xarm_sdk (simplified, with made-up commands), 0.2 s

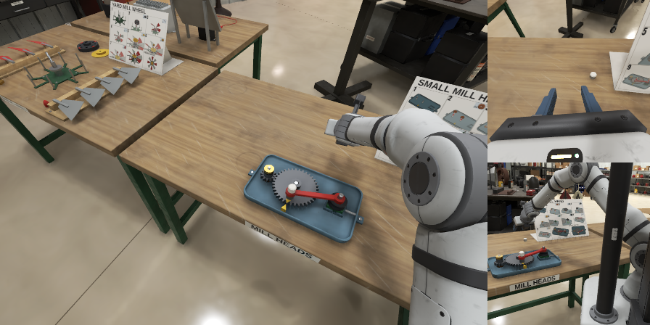R 515 641 132, 55 54 -64, 71 -71 1, 48. Base. Head 65 49. Camera -44 221 669, 28 60 -75, 91 -42 0
arm.set_servo_cartesian([514.7, 640.8, 131.9, 178.9, -50.2, 46.0])
arm.set_gripper_position(369)
base.move(0.0, 0.0, 0.0)
head.move(65.3, 48.7)

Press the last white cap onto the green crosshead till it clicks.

arm.set_servo_cartesian([559.9, 646.4, 106.6, 179.0, -52.0, 37.9])
base.move(0.2, 0.1, 0.0)
